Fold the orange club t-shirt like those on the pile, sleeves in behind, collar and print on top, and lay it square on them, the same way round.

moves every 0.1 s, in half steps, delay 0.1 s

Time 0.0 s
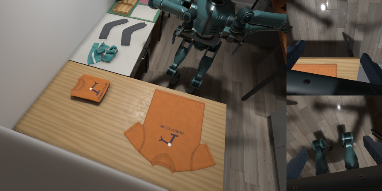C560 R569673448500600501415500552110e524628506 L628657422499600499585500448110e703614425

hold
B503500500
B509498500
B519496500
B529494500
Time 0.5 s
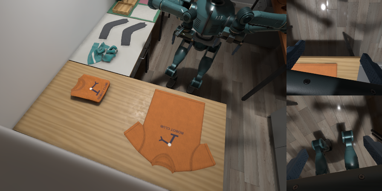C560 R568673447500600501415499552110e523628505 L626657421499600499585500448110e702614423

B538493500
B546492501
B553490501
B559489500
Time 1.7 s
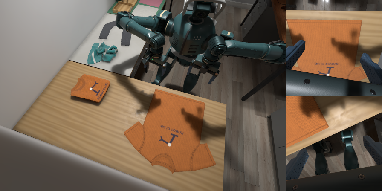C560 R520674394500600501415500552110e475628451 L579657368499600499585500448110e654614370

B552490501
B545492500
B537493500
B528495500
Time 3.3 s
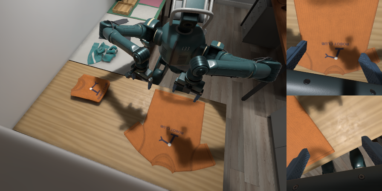C560 R501674370500600500422500562104e454628427 L555659340499600497586500449104e631615346

R513506503500522500500 L482512477495498503500
R514508502500522500500 L484512476495498503500
R514508502500524500500 L482512475495498503500
R513508503500524500494 L481514473493498505494e488500498
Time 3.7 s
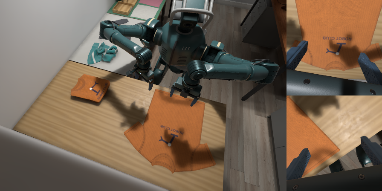C560 R504676371500600500433500574101e455627426 L551661335496600493587500450101e629616344

R515508504500524500500 L481514473493498505500
R516508503500526500497 L480514470492498504500
R517508501500528500500 L480516470493498502497
R517510504500530500497e508488496 L478516471495498503494
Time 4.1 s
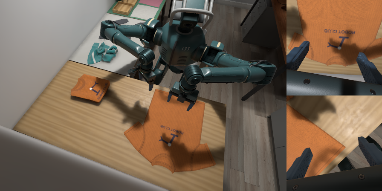C560 R507678371500600500448500585092e456627425 L547664329494599488588500452092e626616343

R517510504498530499500e507488498 L478516471493496505500
R517510504498530499497e508490496 L479518469492496504497
R519512503500530500500 L479520469492498504500
R519512503501532498497 L479520469493498505497
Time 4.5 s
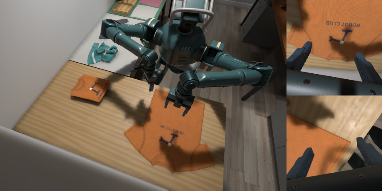C560 R511680372500600500468500595086e458624424 L542668323492598483589499454086e622617342

R520512504501532498500 L477518468493498505500
R519514505500532500496 L476520469492496504496
R519514505500534500500 L478520471492496504500
R520514504500534500497 L480522470493498502497
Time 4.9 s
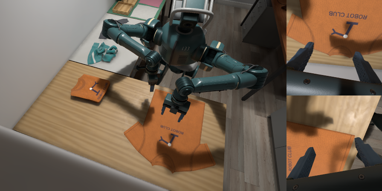C560 R515683373500600500492500600079e460623423 L537672316489597478590500456079e619619340

R520514504500534500500 L479522469493498502500
R520514504500536500497 L478522471495498503497e480504496
R519514505498536499500 L478522471493496505500
R519514505498536499497e514488496 L479522472492496504497
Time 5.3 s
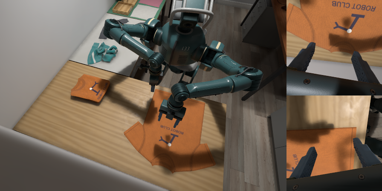C560 R520686374500600500518500598073e462622421 L532676310487596474590500457073e614621339

R520516504500536500500e515486494 L481524473493498502500
R520516504501536498497e518490491 L481524473495498503497
R520516504501536498500 L479524475495498503500
R519516505500536500500 L481524476493498502500
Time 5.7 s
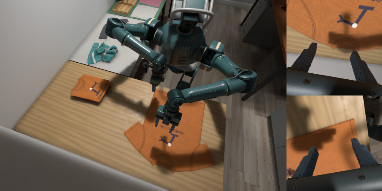C560 R524689374500600500543500590067e465619419 L528682304486594469591500459067e610623338

R519518505500536500500 L481522476495498503500
R519518505500536500495 L484524476496496502495
R520518504500534500500 L484526476496496502500
R519518505500536500500 L482526477493498502500
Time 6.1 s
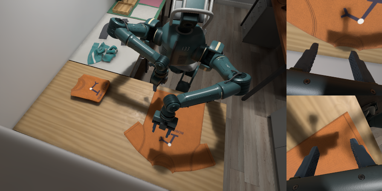C560 R528693376500600500565500576062e469618417 L524687299485593465592500461062e606626337

R519518505498536499500 L482524477493498502500
R517518504500534500495 L484524479496498502495
R517518504500534500500 L484524479496498502500
R517518504501534498500e522488492 L484524479496498502500
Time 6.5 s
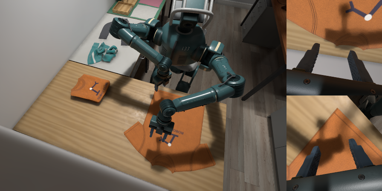C560 R532697376499600500582500557057e472617415 L520692294485591462593500462057e602629336

R516518506501532498500e521488494 L484524481496498502500
R517518504500532500496e521492491 L486524483496498502496
R517518504500532500500 L487526484496498502500
R516518506500530500500 L486522483496498502500
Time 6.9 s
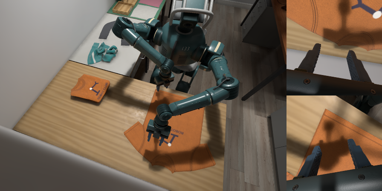C560 R535700377500600500594500535053e477615413 L517697290484590459593500464053e597633335

R515518504498530499500 L487522484496498502500
R515516504500530500497 L489522485496498502497
R515516504500528500500 L489522485
R515516504500526500500 L489522485497500500500
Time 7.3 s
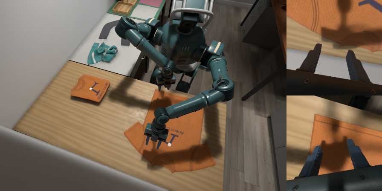C560 R539704378500600500599500513050e481614412 L514702287484588456594500465050e594636335

R513516503500526500500 L489520488497498500500
R513516503500524500500 L492520491497498500500
R512516505500524500500 L492518491
R512514505500522500497 L492518491499500502497
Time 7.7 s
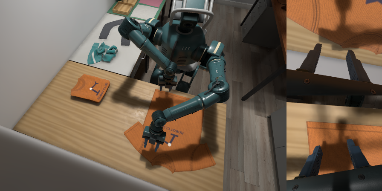C560 R541707379500600500600500495050e485613410 L512706285484588455594500466050e591639335

R510514503500522500500 L492518491499498502500
R510514503500520500500 L492516491497498500500
R509512502501520498500 L494516492
R509512502501518498500 L495514493
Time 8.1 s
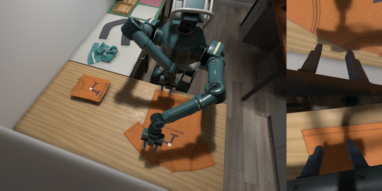C560 R544710380500600500598500479047e489613408 L510710283484587454594500467047e588642335

R509512502500516500500 L495514493499500502500
R507510504500514500497 L494512495
R503504503500510500500 L497508497500498500497
L498502499500500500497
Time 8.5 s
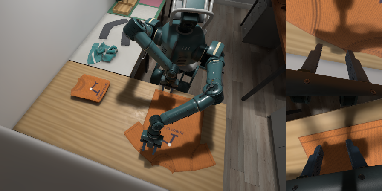C560 R545713380500600500595500468044e492613407 L509713282483587453594500467047e586644335

R500500500
hold
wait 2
R500506500498498499500 L501504498
R499514502 L501510496498498499500
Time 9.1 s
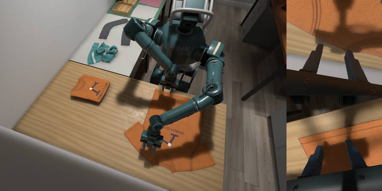C560 R545713380500600500594500467044e492612407 L509713282483587453594500467044e586645335

R499520504 L502518491
R500522503 L502520491
R499522502 L503520490
R499522502 L502520491
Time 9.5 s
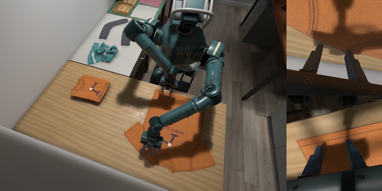C560 R545716381501600500595499468044e493614406 L510716280484586452595499468044e585647335

R499520502 L501516493
R499516502 L501514493
R499508502 L501508496
hold
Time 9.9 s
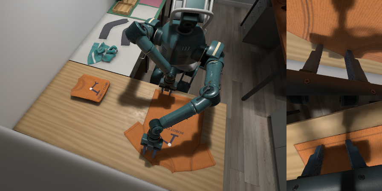C560 R545720381500600500595499468044e494615405 L510719278484587452595499467044e584649335

hold
R500500500
hold
R500502500 L500502497
R500504500 L500504497
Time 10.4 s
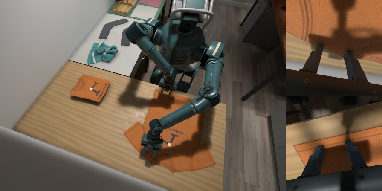C560 R545721381500600499595499468044e494615405 L510720278484586452595499468044e584650335

R500506500 L498506499
R500506500 L498506499
R500506500 L498506496
R500506500 L498506496
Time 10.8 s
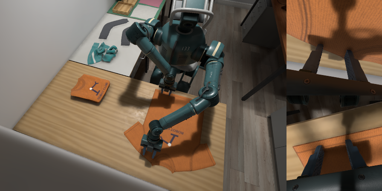C560 R545722381500600500595499468044e495616404 L510721278484586452595499468044e584650335

R500506500 L500506497
R500506500 L500506497
R500506500 L500508497
R500506500
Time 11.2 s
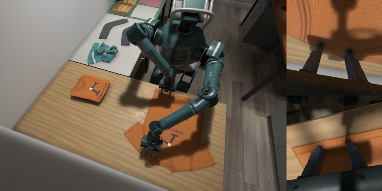C560 R545723381500600499595499468044e495616404 L510721277484586452595500468044e583651335

R500506500 L500508500500500500500
hold
L500508497
hold
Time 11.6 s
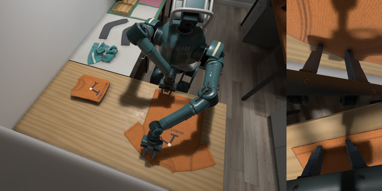C560 R545723381500600499595500468044e495616403 L510721277484586452595500468044e583651335

hold
L500508500
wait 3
R500504500500500500496 L500508500501500498497
hold
R500506500 L501510498500500500497
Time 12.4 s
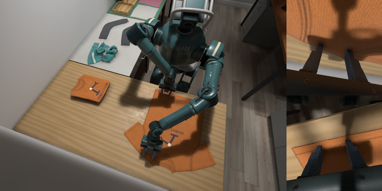C560 R545723381500600499595500468041e496616403 L509721277484586452595500467042e583652335

L501508498
R500506500501500498495 L501508498501500498496
R500504500
hold
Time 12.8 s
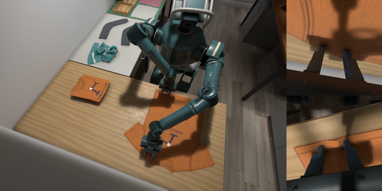C560 R545723381500600499595500468036e496616403 L509721277483586452595500467035e583652335

R500506500500500500497 L501510498
hold
hold
hold
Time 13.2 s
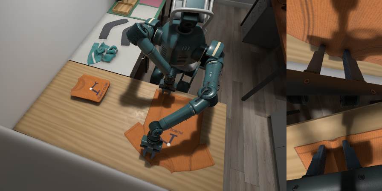C560 R545723381500600499595500467033e496617403 L509721277483586452595500467035e583652335

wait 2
R500504500500500500503 L501508498
hold
R500506500
R500506500501500498497
L501510498
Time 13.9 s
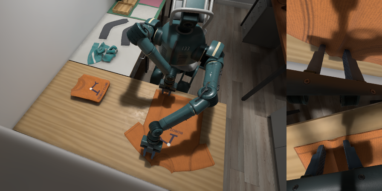C560 R545723381500600499595500467036e496616403 L509721277483586452595500467035e583652335

hold
hold
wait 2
R499504502500500500503
hold
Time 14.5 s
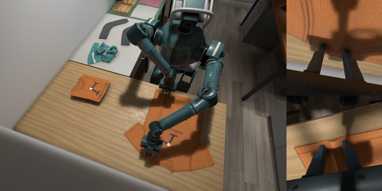C560 R545723381500600500595500467033e495617403 L509721277483586452595500467035e583652335

R500506500
R498506499500500500497 L501508498
hold
hold
L501510498
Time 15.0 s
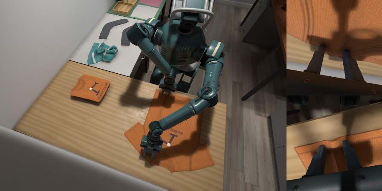C560 R545723381500600499594500467033e496616403 L509721277483586452595500467035e583652335

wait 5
R500504500
hold
R500506500501500498503
hold
L501508498
hold
L501510498
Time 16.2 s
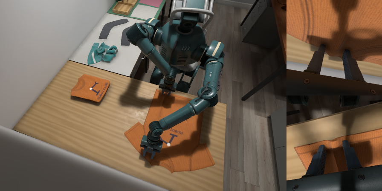C560 R545723381500600500594500467033e495617403 L509721277483586452594500467035e583652335

hold
hold
R499506502500500500497
hold
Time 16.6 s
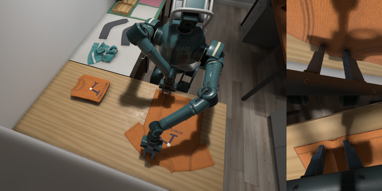C560 R545723381500600499594499467036e495617403 L509721277483586452595500467035e583652335

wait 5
R500504500
R500506500
hold
hold
R500506500500500500497 L500508500500500500495
hold
R500504500500500500497 L501510498501500498497
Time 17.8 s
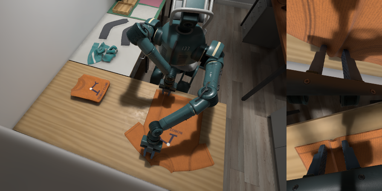C560 R545723381500600499594500467031e496616403 L509721277483586452594500467031e583652335

hold
R500506500501500498497 L501510498501500498497
hold
R499506502500500500495 L503510500500500500495
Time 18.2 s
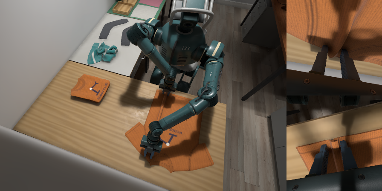C560 R545723381500600499594500467025e496616403 L509721277483586453594500467025e583652335

hold
L501510498501500498497
hold
R500506500501500498495 L500510500501500498497
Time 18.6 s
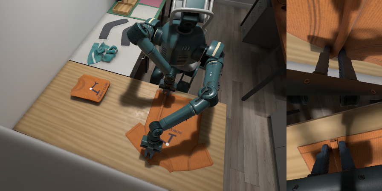C560 R545723381500600499594500467020e496616403 L509721277483586452594500467018e583652335

hold
R500506500502500501497
hold
R500506500500498500497 L501510498500500500495
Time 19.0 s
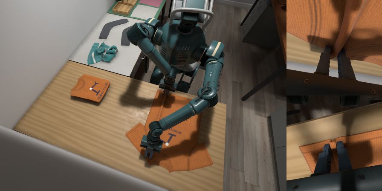C560 R545723381500600499594500467013e496616403 L509721277483586452594500467015e583652335

hold
R497504500501500498497 L503510500501500498497
hold
R500506500500500500497 L500510500501498498497
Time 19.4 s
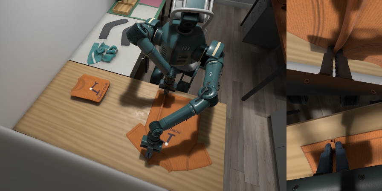C560 R545723381500600499595500468008e496616403 L509721277483586452594500467006e583652335

R500506500
L500510500500500500500
hold
hold
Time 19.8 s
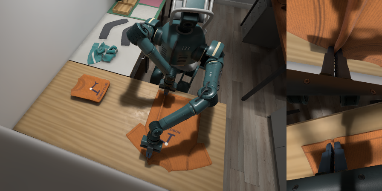C560 R545723381500600499595500468004e496616403 L510721277484586452595500467004e583652335

R500506500501500498490
hold
hold
R500504500
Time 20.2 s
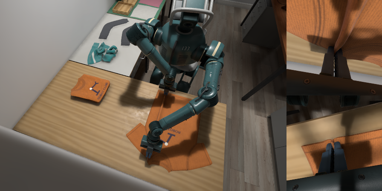C560 R545723381501600499595499468003e495617403 L509721277484586452595500467004e583652335

hold
R500506500
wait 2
R500502500 L500506500
R500492500e504488498 L500496500e497490500
R499476502e504472498 L500480500e497474500
R499460502e501458498 L500460500e500460500
R500448500e499452502 L500446500e501452498
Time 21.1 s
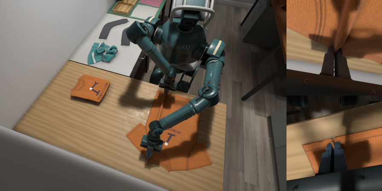C560 R545720381501600500595499468003e495614403 L510718277484586452595500467004e583649335

R500446500e497450503 L500444500e500450500
R500448500e499454502 L500450500e500452500
R500452500e500454500 L500452500e500454500
R500454500e501456498 L500454500e500456500
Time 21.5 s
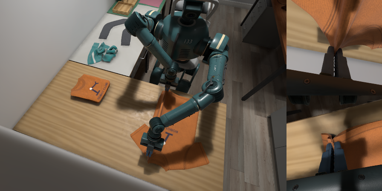C560 R545710381501600499595499468003e495603404 L510708277484586452595500467004e584639335

R500458500e501456498 L500458500e499456502
R500458500e501458498 L500458500e499456502
R500458500e501458498 L500458500e499458502
R500460500e503458497 L500460500e500460500
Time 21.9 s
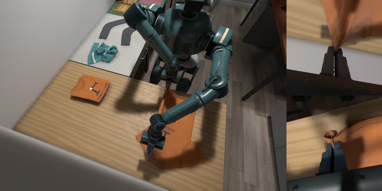C560 R545700381501600500595499468003e495594404 L510699277484586452595500467004e583629335

R500472500e507464495 L500472500e497466500
R500486500e507480495 L500486500e497480500
Re503496497
hold
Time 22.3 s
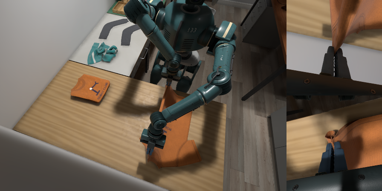C560 R545694381501600500595499468003e496587403 L510692277484586452595500467004e583622335

hold
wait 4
R500498500 L500498500
R503488503500500503500 L501488498
R506476505 L503476497502498501500
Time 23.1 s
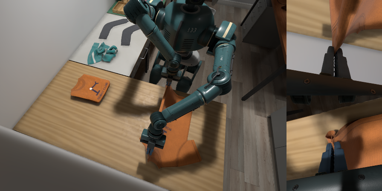C560 R545694381501600500595499468003e496587403 L510692277484586452595500467004e583622335

R506470505 L504470498
R506470502 L506470500
R504468501 L506468500
R504468501 L508466499
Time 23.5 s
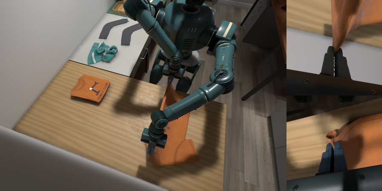C560 R546688382499600500595500468003e495584405 L510687276484587453595501468004e585619335

R503466503501498498500 L508466499
R503464503 L507464501500498500500
R502464501500498500500 L508464499
R503464503 L508462499
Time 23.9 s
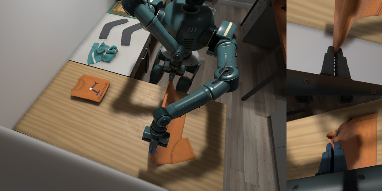C560 R547681382500600500595500469003e493581408 L512680276484587453595500469004e587615334

R502462504502498501500 L508462499500498500500
R500460503 L508462499
R499460502500496500500 L510460498500496500500
R499460502500496500500 L513460497
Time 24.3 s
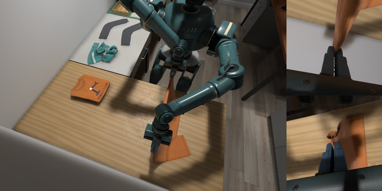C560 R547673383500600500595500470003e491578411 L514672276485587452595500470004e590611334

R497460503500496500500 L511458499500496500500
R497460503500496500500 L511460499500496500500
R495460503500496500500 L510458498500496500500
R495460503500496500500 L510460498500496500500
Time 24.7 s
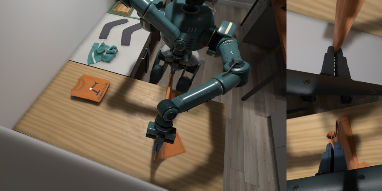C560 R547665383500600500596500472003e488576415 L516664276486587452596500472004e592607335

R493460502500496500500 L511460496500494500500
R492460504502494501500 L511460496500494500500
R490460502502494501500 L511460496500494500500
R487460503500494500500 L513460497500494500500
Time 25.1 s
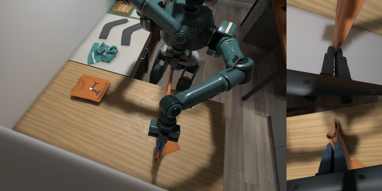C560 R545656384500600500597500476003e485574419 L519654275488587452597500476004e593603336

R485458503500492500500 L514460496500492500500
R479458503502490501500 L517458496502490501500
R476458503500488503500 L519456495502488501500
R473458504500486503500 L522458495502486501500
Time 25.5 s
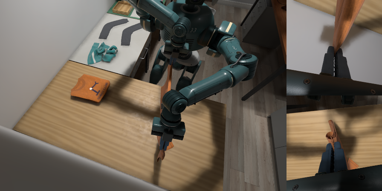C560 R542648384499600500598501481003e481573423 L521647275490587451598501481004e594600337

R469456503500486503500 L525456495502484501500
R465456502500484503500 L527458496503484503500
R462460499502482504500 L528458495502482504500
R460460498502482504500 L529462496502482504500
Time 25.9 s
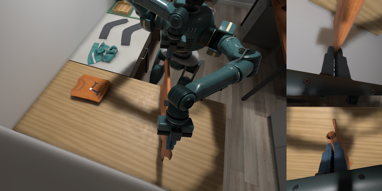C560 R535638385498600500600502492003e476572428 L527637274494588452600502492004e595596338

R459464496500482506500 L531466497502480504500
R456468497500480506500 L533468499502480504500e508478509
R455472494500480506500 L531472500502480504500e511482509
R457476492500480506500 L531474500502482504500
